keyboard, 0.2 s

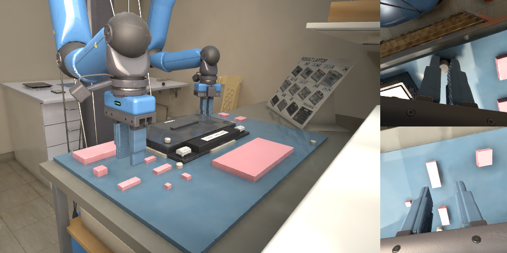R -108 210 465, 0 100 0, -76 0 65, 34. L 75 251 987, 0 100 0, 94 0 34, 14. Base. Camera 277, 2 30 95, 100 -5 0

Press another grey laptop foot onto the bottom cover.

R> d4 f1 w2 L> a1 r9 x13
